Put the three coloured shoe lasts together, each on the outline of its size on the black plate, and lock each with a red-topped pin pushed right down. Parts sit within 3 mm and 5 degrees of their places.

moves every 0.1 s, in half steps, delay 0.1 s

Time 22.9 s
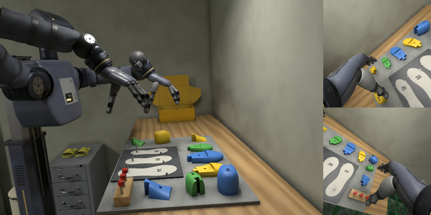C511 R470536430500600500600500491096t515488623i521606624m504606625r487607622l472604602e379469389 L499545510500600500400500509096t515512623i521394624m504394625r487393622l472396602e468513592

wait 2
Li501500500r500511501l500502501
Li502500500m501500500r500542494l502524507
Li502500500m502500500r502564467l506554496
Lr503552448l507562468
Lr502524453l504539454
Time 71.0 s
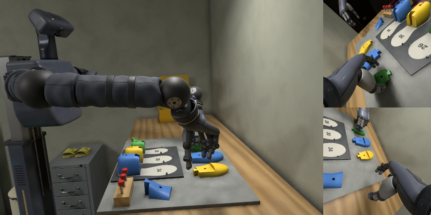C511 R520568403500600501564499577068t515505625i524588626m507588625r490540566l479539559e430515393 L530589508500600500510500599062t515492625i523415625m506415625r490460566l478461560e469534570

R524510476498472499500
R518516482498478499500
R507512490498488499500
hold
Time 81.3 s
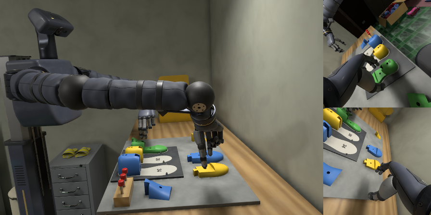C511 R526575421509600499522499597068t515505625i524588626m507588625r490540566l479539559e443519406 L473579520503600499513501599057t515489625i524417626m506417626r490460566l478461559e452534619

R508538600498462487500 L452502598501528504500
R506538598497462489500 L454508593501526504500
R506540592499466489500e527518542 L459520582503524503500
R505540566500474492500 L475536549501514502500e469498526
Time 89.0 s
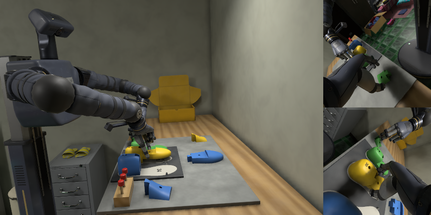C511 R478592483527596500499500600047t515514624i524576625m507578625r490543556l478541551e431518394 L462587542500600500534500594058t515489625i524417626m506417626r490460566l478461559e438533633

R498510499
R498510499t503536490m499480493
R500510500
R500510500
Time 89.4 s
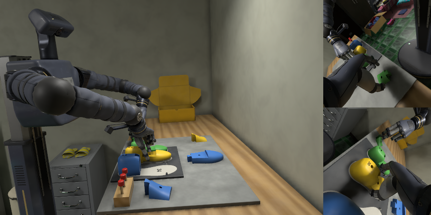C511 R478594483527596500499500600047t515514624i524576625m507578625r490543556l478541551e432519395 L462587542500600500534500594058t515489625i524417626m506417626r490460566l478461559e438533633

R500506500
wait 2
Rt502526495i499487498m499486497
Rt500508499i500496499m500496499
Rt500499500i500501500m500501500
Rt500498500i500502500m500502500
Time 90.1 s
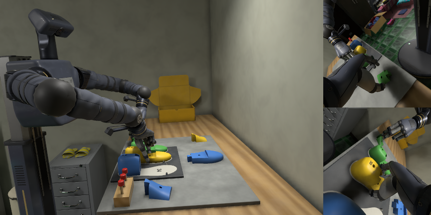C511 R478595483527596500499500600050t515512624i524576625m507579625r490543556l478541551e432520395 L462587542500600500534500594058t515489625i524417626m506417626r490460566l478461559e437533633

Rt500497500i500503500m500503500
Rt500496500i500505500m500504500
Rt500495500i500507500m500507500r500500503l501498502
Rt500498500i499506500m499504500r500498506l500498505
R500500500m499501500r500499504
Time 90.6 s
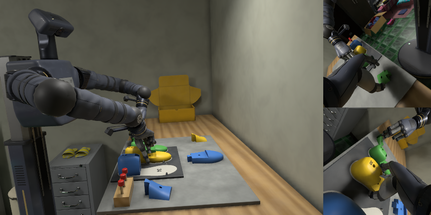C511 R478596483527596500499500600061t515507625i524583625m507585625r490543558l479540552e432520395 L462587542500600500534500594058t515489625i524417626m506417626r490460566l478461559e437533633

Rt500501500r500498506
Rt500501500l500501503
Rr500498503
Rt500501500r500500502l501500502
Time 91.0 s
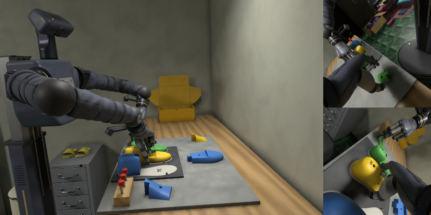C511 R478596483527596500499500600062t515508624i524585625m506585625r490540564l478540557e432520395 L462587542500600500534500594058t515489625i524417626m506417626r490460566l478461559e437533633

hold
Rl500500501
R500494500l500500501 L500496500
R500474500 L500480500
R501450498t500498500i500502500m500502500 L500472500
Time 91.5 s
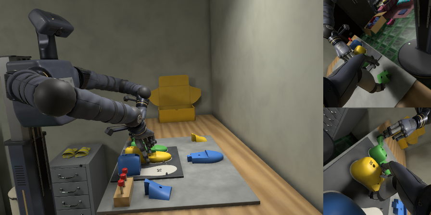C511 R478595483527596500499500600061t515508624i523585625m506585625r490541566l478540559e431519394 L462587542500600500534500594058t515489625i524417626m506417626r490460566l478461559e438533633

R509424498e494462492 L498496499
R525416499499500502500t500496500i500504500m500504500l501499501e503460503 L498524499
R561446497499502510500e521480519 L499522502
R592484494499502516500t500495500i500504500m500505500e543508538 L501508502
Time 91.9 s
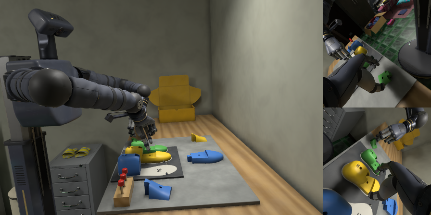C511 R482579482526597500499500600067t515506625i524588625m506588625r490541566l479539559e432512395 L462587542500600500534500594058t515489625i524417626m506417626r490460566l478461559e437534633

R607506492501500517500i500503500e552520551
R609514493499500516500
R607516492499502516500
R603514491500502515500
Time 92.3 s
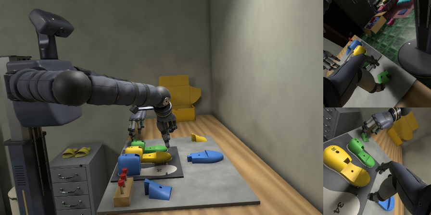C511 R504580481512599500499500600074t515502625i524591625m506592625r490541566l479539560e445518409 L462587542500600500534500594058t515489625i524417626m506417626r490460566l478461559e437533633

R592514492498502512500 L500500500
R581512493499502510500
R569516492500502508500
R552522493498500506500
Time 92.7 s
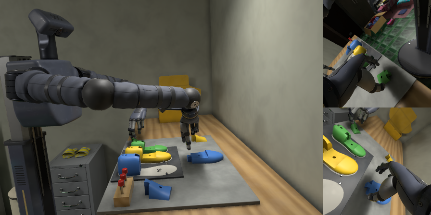C511 R523583479502600501500499600074t515502625i524591625m506592625r490541566l479539560e455524428 L462587542500600500534500594058t515489625i524417626m506417626r490460566l478461559e437534633

R533524495497500503500
R516514496
R505504497
hold
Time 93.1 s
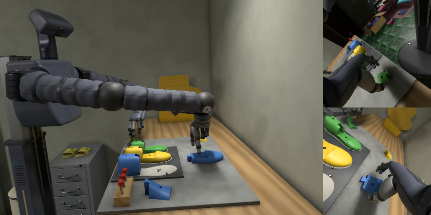C511 R529587479500600500500500600074t515502625i524591625m506592625r490541566l479539560e457526437 L462587542500600500534500594058t515489625i524417626m506417626r490460566l478461559e437534633

hold
R500514500 L500482500
R500528500 L500472500
R500536500 L500492500
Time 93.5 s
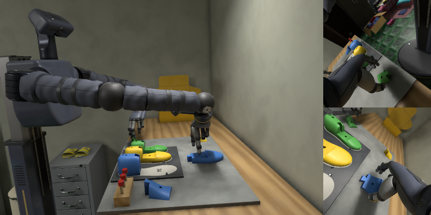C511 R529589479500600500500500600074t515502625i524591625m506592625r490541566l479539560e457528438 L462585542500600500534500594058t515489625i524417626m506417626r490460566l478461559e438532634

R501536498 L500522500
R501532498 L500524500
R500524500
R500512500
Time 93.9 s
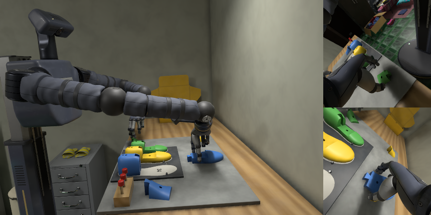C511 R529596478500600500500500600074t515502625i524591625m506592625r490541566l479539560e457532442 L462588542500600500534500594058t515489625i524417626m506417626r490460566l478461559e437534633

hold
hold
Rt500504500i500496500m500496500
Rt500511500i500488500m500488500
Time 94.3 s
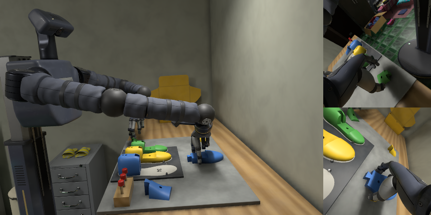C511 R529597478500600500500500600073t515502625i524591625m506591625r490541566l479539560e457532442 L462587542500600500534500594058t515489625i524417626m506417626r490460566l478461559e437534633

Rt500511500i500488500m500488500
Rt500511500i500488500m500492500
Rt500499500i500496500m500499500
Rt500513499i500495500m500494499r500500499l500500499
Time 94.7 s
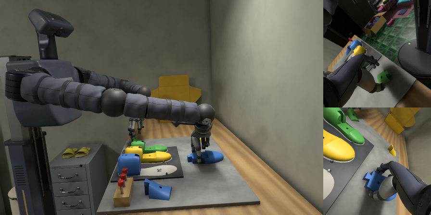C511 R529597478500600500500500600058t515508625i524580626m506584626r490541566l479539560e457532442 L462587542500600500534500594058t515489625i524417626m506417626r490460566l478461559e437534633

Rt502527496i499490499m500487497r500500497l500500497
Rt503538491i498484497m499482495
Rt503536492r500500497l501500497
Rt502538491i499481496m499480495r500500497l501501497
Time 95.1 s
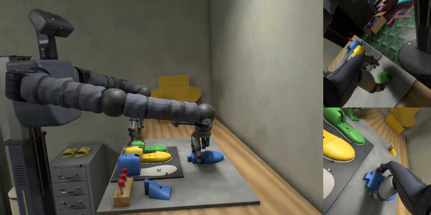C511 R529597478500600500500500600055t516511624i523580625m506583625r490540563l479539557e457532442 L462587542500600500534500594058t515489625i524417626m506417626r490460566l478461559e437534633

Rt502537491
Rr500500497l500500498
Rr500500497l500500498
R500496500 L498496499
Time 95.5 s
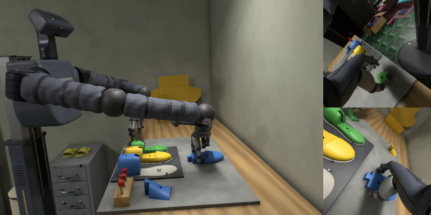C511 R529597478500600500500500600055t515511625i524580625m506583625r490540560l479539554e457532442 L462587542500600500534500594058t515489625i524417626m506417626r490460566l478461559e437534633

R500476500e498480485 L500482500
R496452499r499501498l500501498e500466466 L500472500
R484430491e487456431 L498494499
R463420483501500498500e477452403 L498522499e500502500
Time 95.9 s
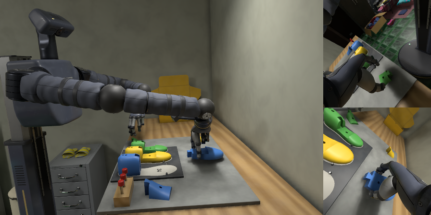C511 R528589478500600499500501600055t515511625i524580625m506583625r490541557l479540552e457526435 L462585542500600500534500594058t515489625i524417626m506417626r490460566l478461559e437533634

R440432471501502496500r500501499l500501499e460456382 L498522499
R421452464501500496500e446464381
R408468460501500496500e439472390
R408466460501500496500r500502499e432470400
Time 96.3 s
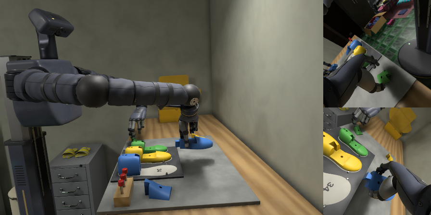C511 R512578471503600499501501600055t515511625i524579625m506583625r490542556l478541551e446517410 L462587542500600500534500594058t515489625i524417626m506417626r490460566l478461559e438533633

R406466459501500496500
R408466460501498496500
R408466460501498496500
R410468460501498496500e417484435
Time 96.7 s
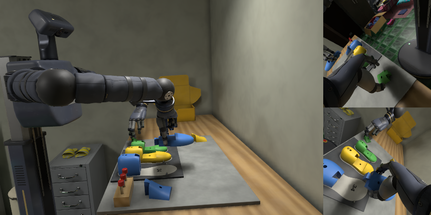C511 R492571462507600500500500600055t515511625i524579625m506583625r490543556l478541551e429513392 L462587542500600500534500594058t515489625i524417626m506417626r490460566l478461559e438533633

R423488464499500496500e429488452
R441510474
R467532486
R489542495500498500500 L502500501
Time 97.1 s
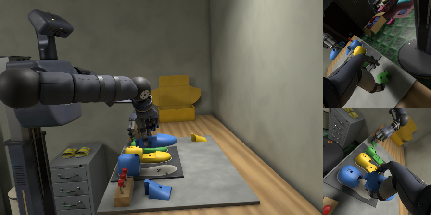C511 R479572456509600499501500600055t515511625i524579625m506583625r490543556l478541551e417513385 L462587542500600500534500594058t515489625i524417626m506417626r490460566l478461559e438533633

R500532500
hold
hold
hold
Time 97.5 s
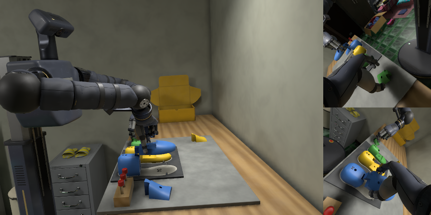C511 R479576456509600499500501600055t515511625i524579625m506583625r490543556l478541551e417515385 L462587542500600500534500594058t515489625i524417626m506417626r490460566l478461559e438533633

hold
hold
R499502502
R497506503501502502500
R497510503
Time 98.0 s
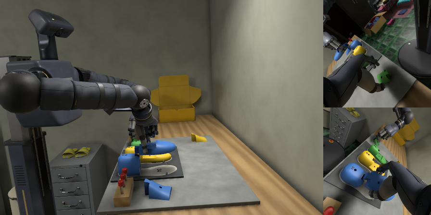C511 R479577457508600500500500600055t515511625i524579625m506583625r490543556l478541551e417515385 L462587542500600500534500594058t515489625i524417626m506417626r490460566l478461559e438533633

R500510500
R500510500
R500510500
R500510500
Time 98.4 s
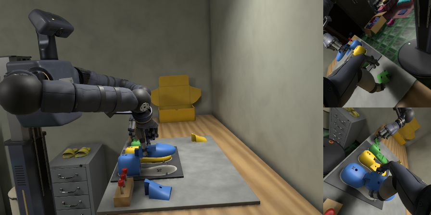C511 R479579457507600500501500600055t515511625i524579625m506583625r490543556l478541551e418516385 L462587542500600500534500594058t515489625i524417626m506417626r490460566l478461559e438533633

R500510500
R498510501
R498510501
R500508500
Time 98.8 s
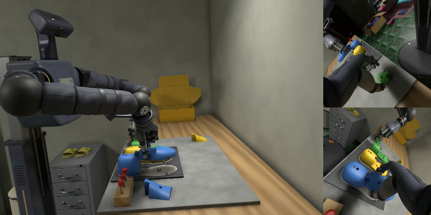C511 R479582457507600500501500600055t515511625i524579625m506583625r490543556l478541551e418517385 L462587542500600500534500594058t515489625i524417626m506417626r490460566l478461559e438533633

R500508500
R500510500
R498510499
R500510500
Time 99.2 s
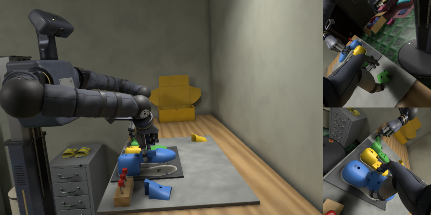C511 R479584457507600500501500600055t515511625i524579625m506583625r490543556l478541551e418518385 L462587542500600500534500594058t515489625i524417626m506417626r490460566l478461559e438533633

R500510500
R499510502
R500510500
R500510500e502494501
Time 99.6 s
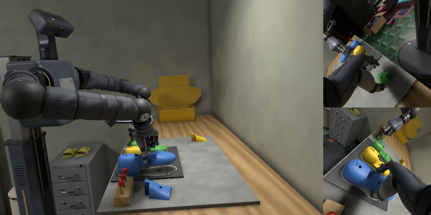C511 R479587457507600500501500600055t515511625i524579625m506583625r490543556l478541551e418519386 L462587542500600500534500594058t515489625i524417626m506417626r490460566l478461559e438533633

R498510499e500498500
R498508499e500500500
R500510500e500502500
R500510500
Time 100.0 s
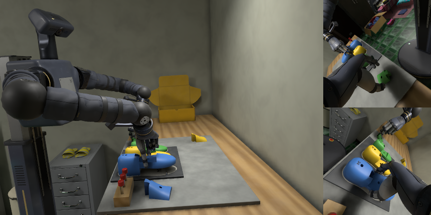C511 R479589457507600500501500600055t515511625i524579625m506583625r490543556l478541551e419519386 L462587542500600500534500594058t515489625i524417626m506417626r490460566l478461559e438533633

R498510499
R498510499
R499510502
R499510502
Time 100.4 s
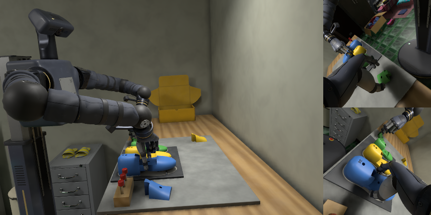C511 R479592457507600500501500600055t515511625i524579625m506583625r490543556l478541551e419520386 L462587542500600500534500594058t515489625i524417626m506417626r490460566l478461559e438533633

R500508500
R500508500
R500510500
R500510500
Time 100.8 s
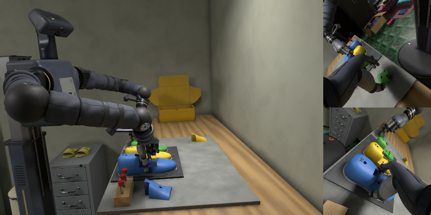C511 R479594457507600500501500600055t515511625i524579625m506583625r490543556l478541551e420521387 L462587542500600500534500594058t515489625i524417626m506417626r490460566l478461559e438533633

R500510500
hold
hold
R498502499t502531494i499485498m500484497
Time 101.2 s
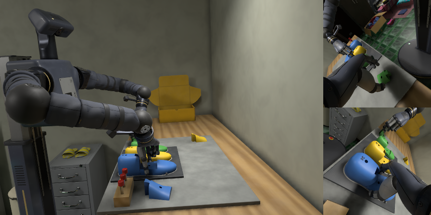C511 R479595457508600500501500600055t515511625i524579625m506583625r490543556l478541551e420522387 L462587542500600500534500594058t515489625i524417626m506417626r490460566l478461559e438533633

Rt501512499i499494500m500494499
Rt500499500i500501500m500501500
Rt500498500i500502500m499502500
Rt500497500i500503500m500503500
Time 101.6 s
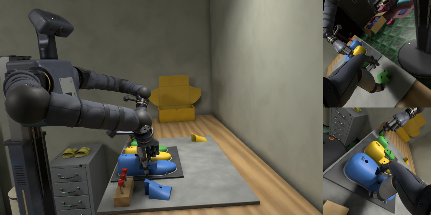C511 R479596457508600500501500600059t515508624i524581625m507585626r490543556l478541551e420522387 L462587542500600500534500594058t515489625i524417626m506417626r490460566l478461559e438533633

Rt500497500i500504500m500504500
Rt500494500i500507500m500506500r500499502l501498502
Rt500496500i500505500m500503500r500498506l500498505
Rt500499500m500500499r500498504l500499504
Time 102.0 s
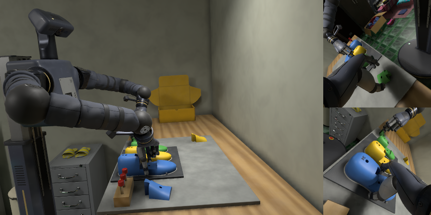C511 R479596457508600500501500600070t515504625i524588625m507590626r490542558l479540553e420522387 L462587542500600500534500594058t515489625i524417626m506417626r490460566l478461559e438533633

Rm500498500r500499507l500501504
Rm500499500r500499505l501500504
Rt500501500r500499505l501499504
Rr500500502
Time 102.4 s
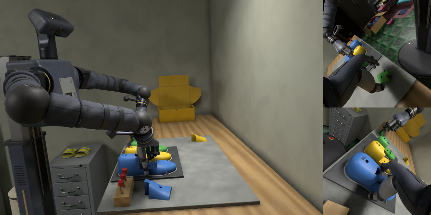C511 R479596457508600500501500600068t515504625i524588625m507588625r490540565l479539558e420522387 L462587542500600500534500594058t515489625i524417626m506417626r490460566l478461559e438533633

R500498500r500500501 L500498500
R500478500 L500484500
R500450500t500499500i500502500m500502500 L500472500
R501422498 L500490500
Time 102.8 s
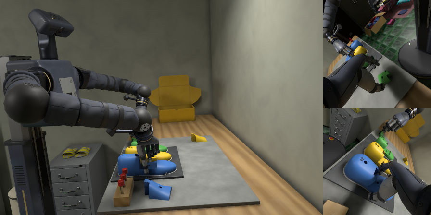C511 R479591457508600500501500600069t515505625i524588625m507589625r490540566l479539559e419520386 L462584542500600500534500594058t515489625i524417626m506417626r490460566l478461559e438532634

R500408492e486462490 L500518500
R510430459499506502500 L500524500
R520464425500510506500
R525498403502512507500
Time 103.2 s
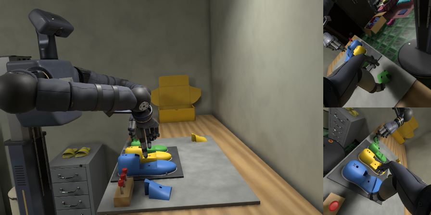C511 R481576448506600500505500600071t515504625i524590625m507590625r490540566l479539559e414515383 L462588542500600500534500594058t515489625i524417626m506417626r490460566l478461559e438533633

R525516397500514506500
R527524397500514506500
R525524403500512506500e496506499
R518528426499510504500e502502501 L499500502
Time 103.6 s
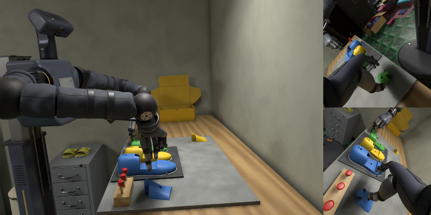C511 R486580426501600501514499599071t515504625i524590625m507590625r490540566l479539559e411517382 L462587542500600500534500594058t515489625i524417626m506417626r490460566l478461559e438533633

R512530453499506502500
R506522479
hold
hold
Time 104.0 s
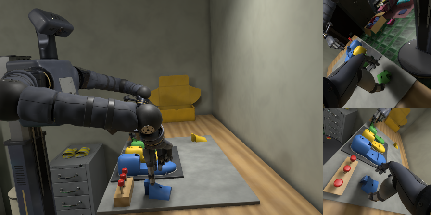C511 R487585420500600501517499599071t515504625i524590625m507590625r490540566l479539559e412518382 L462587542500600500534500594058t515489625i524417626m506417626r490460566l478461559e437533633

hold
R500516500 L500482500
R500534500 L500470500
R500546500 L500492500
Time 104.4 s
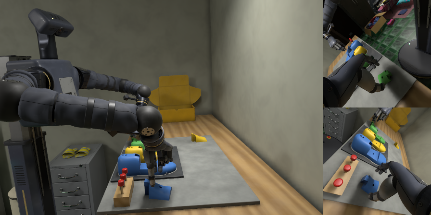C511 R487588420500600500517499599071t515504625i524590625m507590625r490540566l479539559e412519383 L462584542500600500534500594058t515489625i524417626m506417626r490460566l478461559e438532634

R500546500 L500522500
R499538502 L500524500
R499528502
R500516500
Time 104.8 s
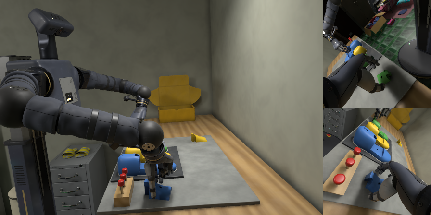C511 R487597420500600501517499599071t515504625i524590625m507590625r490540566l479539559e414523384 L462587542500600500534500594058t515489625i524417626m506417626r490460566l478461559e437533633

hold
hold
Rt500504500i500496500m500496500
Rt500511500i500488500m500488500
Rt500511500i500488500m500488500
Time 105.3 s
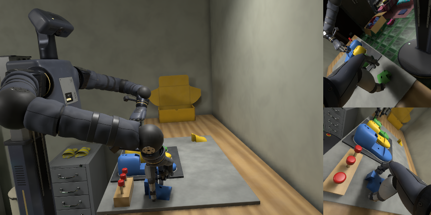C511 R487598420500600500517499599067t515506625i524588625m507588625r490540566l479539559e414523384 L462587542500600500534500594058t515489625i524417626m506417626r490460566l478461559e437533633

Rt500511500i500488500m500488500
Rt500505500i500501500m500488500
Rt501511499i499495500m500495499r500500499
Rt502526495i499489498m499491496r500500497l500500498
